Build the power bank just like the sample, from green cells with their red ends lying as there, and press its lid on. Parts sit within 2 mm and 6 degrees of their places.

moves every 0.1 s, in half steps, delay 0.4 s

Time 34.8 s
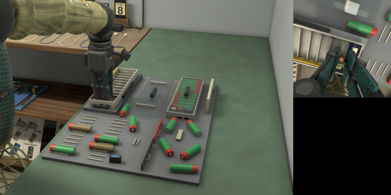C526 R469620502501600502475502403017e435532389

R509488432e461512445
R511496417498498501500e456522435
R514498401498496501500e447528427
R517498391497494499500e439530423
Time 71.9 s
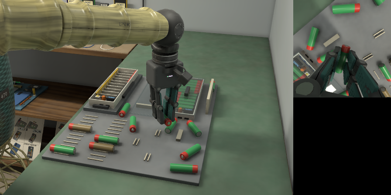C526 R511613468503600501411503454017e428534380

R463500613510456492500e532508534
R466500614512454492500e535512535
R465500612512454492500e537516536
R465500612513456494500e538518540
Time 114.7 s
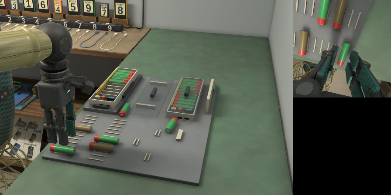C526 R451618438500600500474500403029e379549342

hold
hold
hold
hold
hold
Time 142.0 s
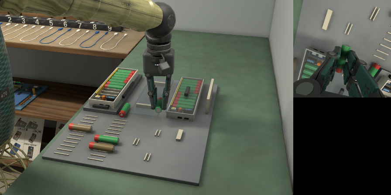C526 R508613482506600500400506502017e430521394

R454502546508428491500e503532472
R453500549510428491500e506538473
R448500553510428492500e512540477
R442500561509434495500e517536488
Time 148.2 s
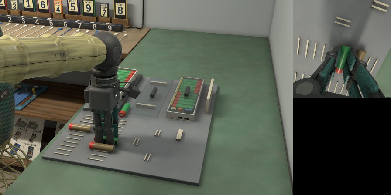C526 R477625450500600499474499403017e406545355

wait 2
R500486500
R499472504e494494500
R497458518502500499500e500488506
R498454534502498499500e507478515
R498456559506498498500e522474529
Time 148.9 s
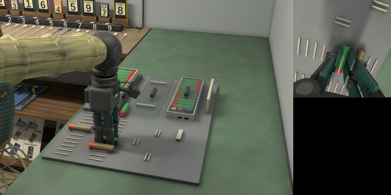C526 R477624450500600499474499403017e406545355

R496466583508500498500e533474536
R493480603513500496500e542482539
R493494614518500496500e548492539
R492500618522500495500e550498538
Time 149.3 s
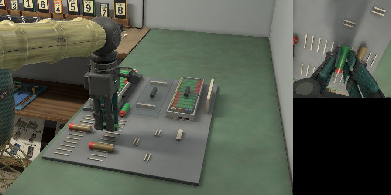C526 R476615457501600502475502403017e408541359

R492500618523500495500e549500541
R493500614520500496500e551498547
R494502605516500497500
R495504590512500498500
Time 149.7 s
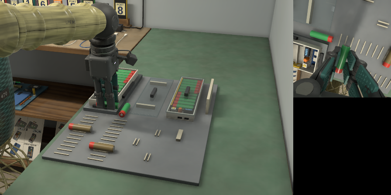C526 R475612485505599515475515404017e418537368

R494506573
R495512550504500499500
R499516528e520510517
R499510511e511512503
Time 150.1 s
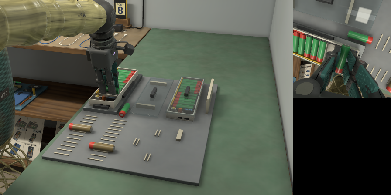C526 R474613504506597523476524406017e429535379

R501504502e504504499
Re499500498
hold
R500500500
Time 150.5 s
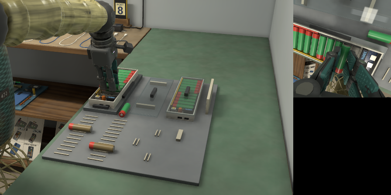C526 R473616511507597525476526406017e434536385

hold
R499504503
R499512503
R500518500
R500514500
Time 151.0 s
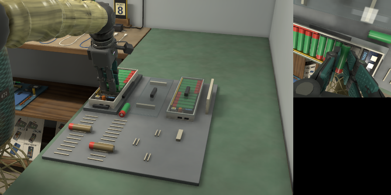C526 R473616511507597525476526406017e434536385

R500510500
R500506500
R500502500500500500510
R500500500500500500505
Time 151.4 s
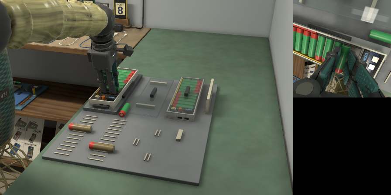C526 R473619512507597525476526406017e435536385

hold
hold
hold
hold
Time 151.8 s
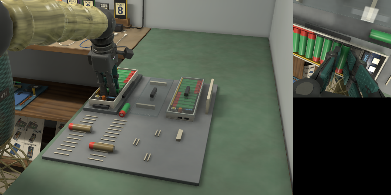C526 R473620512507597525476526406024e435537385

R500488500
R501476497500500500540
R509470489497500497540
R517472475492500490540
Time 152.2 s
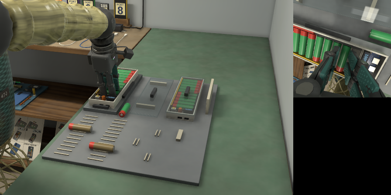C526 R473620511507597525476526406022e435537385

R528480462482502478532e474460504
R536492450471504468500e475444519
R539502445464506459500e474430538
R539508445462506455500e478430549
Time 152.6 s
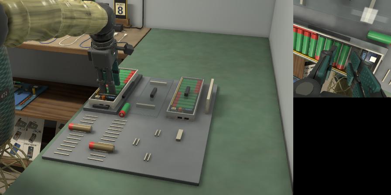C526 R475614509510597523477524406064e432533384

R533516453469506464500e490452541
R526526464479504475500e503478528
R517530475487502485500e510496518
R506526487493500492500
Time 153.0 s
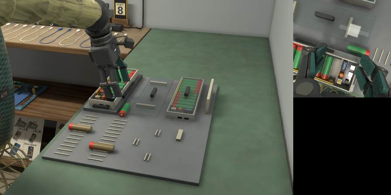C526 R484614497537593499478508403075e426520390

R501516497497500497500
hold
hold
hold
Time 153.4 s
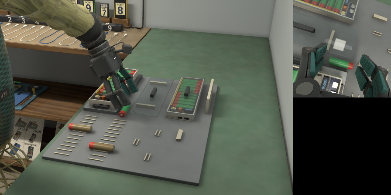C526 R488619491548587489476500403075e427518394

R500508500500502500500
R500516500
R500516500
R500510500
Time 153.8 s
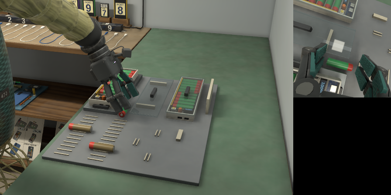C526 R488620491549587488476500403075e428518394

hold
hold
R498500501500500500482
hold
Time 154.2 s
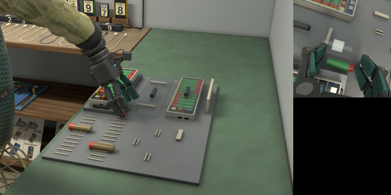C526 R488623491549587488476500403075e429519395

hold
hold
hold
hold
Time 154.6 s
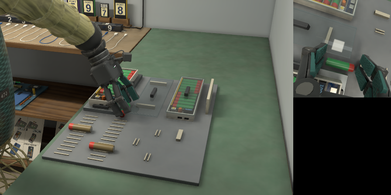C526 R488623491549587488476500403064e429519395

R501488502500504500490
R499474503501510502500
R492460509503526510500e495480518
R486456515505544515500e502478533
R485464518508558518500e509478541
R483472518512566517500e510484539
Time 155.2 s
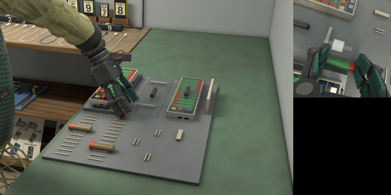C526 R487621491548587486472500404064e428517396

R482480516514568517500e511492528
R482488516518568515500e508498518
R482494516519568515500e504500507
R482496514521568512500e501502496
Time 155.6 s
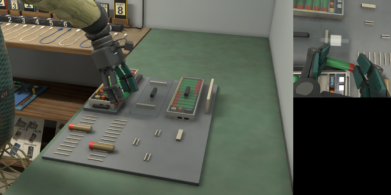C526 R485613494532592478442501419064e429513403

R479496513521570508500e493502485
R475498514523568505500
R468504519524564503500
R465510522521560500500e480490483
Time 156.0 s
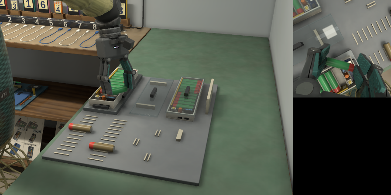C526 R480611498510597480409501459064e430513405

R472518517515542499500
R482522510508522499500
R491514505504510501500
hold
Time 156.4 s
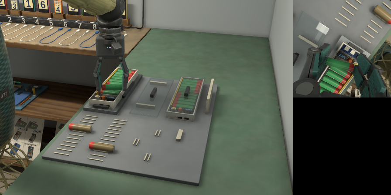C526 R474611501501600495400501508064e426511402

hold
R500500500
hold
R500502500
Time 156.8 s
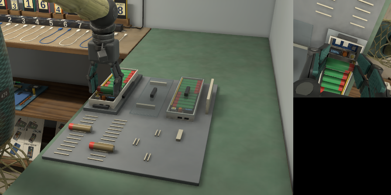C526 R471615503500600500403500525064e426511402

R500502500502502499500
R500508500
R500512500
R500512500
R500508500
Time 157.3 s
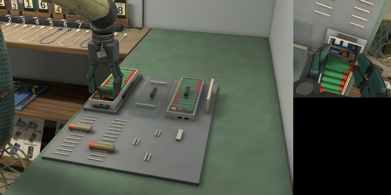C526 R471615503500600500403500525064e426511401

R500504500
hold
hold
hold
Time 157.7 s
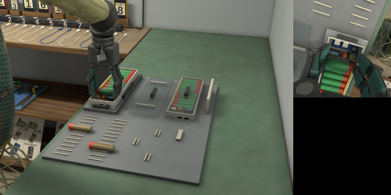C526 R471618503500600501403500525064e427512402

R500500500500500500510
R500500500500500500506
hold
hold
hold
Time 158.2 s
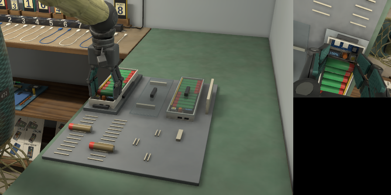C526 R471618503501600501403500525065e427512402

hold
R503488503
R510476505500500500460
R529476512498500501460e509502510
R550484517498500501460e524510522
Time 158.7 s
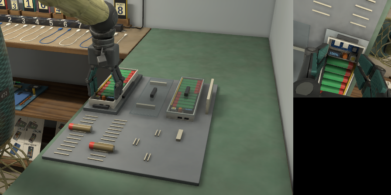C526 R471618503501600501403500525070e427512402

R571494525e536516533
R584498532500498500500e545520542
R593500535499498498460e549524547
R598502536499498498479e548526552
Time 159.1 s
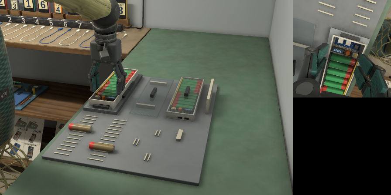C526 R475614505500600500403500525070e429512404

R586504531e543526547
R569506526e533522538
R547512516
R528516510
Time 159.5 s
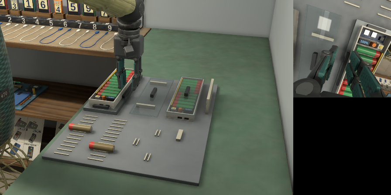C526 R494613511499600500403499524023e439518414

R512510505
R503504501
hold
hold
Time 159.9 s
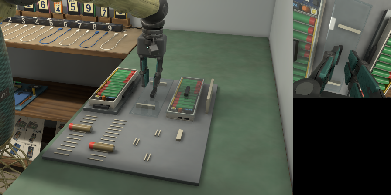C526 R508615516499600500403499524023e445522420

R500510500
R500522500
R498524501
R498518501
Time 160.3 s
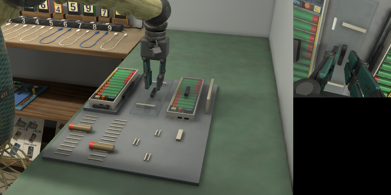C526 R509616516500600500403500524023e445522421

R498512501
R500510500
hold
hold
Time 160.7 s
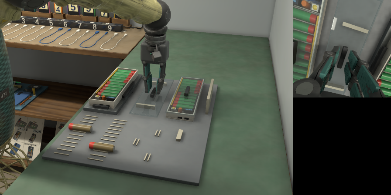C526 R509621516500600500403500524023e447523421

R500498500500500500477
hold
hold
hold
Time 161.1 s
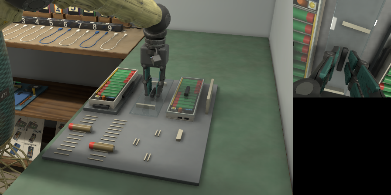C526 R509622516500600500403500524023e447524421

R498500501
hold
hold
hold
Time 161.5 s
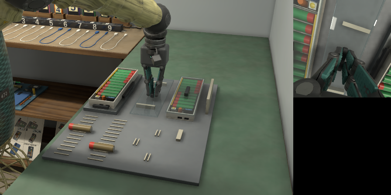C526 R509622516500600500403500524011e447524421

R498488501e498500494
R494474502e494494494
R481462506
R466458511
R447460517501500497500
R429466521501500496500e467462494
